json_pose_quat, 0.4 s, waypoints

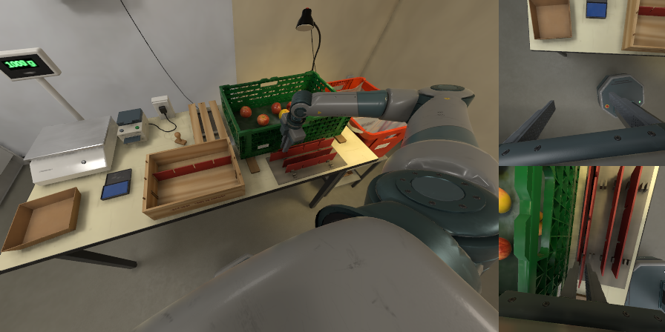R 505 -439 93, 14 -3 -99, -97 19 -15, 15. L 354 452 349, 0 0 -100, 0 -100 0, 128. Base. Head -29 54. Camera 117 -35 681, 51 -28 -81, -48 -88 0
{"right": {"position": [0.505, -0.439, 0.093], "rotation": [0.045, -0.633, 0.771, -0.058], "gripper": 0.015}, "left": {"position": [0.354, 0.452, 0.349], "rotation": [0.001, -1.000, 0.000, 0.001], "gripper": 0.128}, "base": [0.000, 0.000, 0.000], "head": [-0.503, 0.942]}

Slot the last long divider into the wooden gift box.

{"right": {"position": [0.513, -0.399, 0.074], "rotation": [0.048, -0.633, 0.771, -0.057]}, "left": {"rotation": [0.000, -1.000, 0.000, 0.001]}}
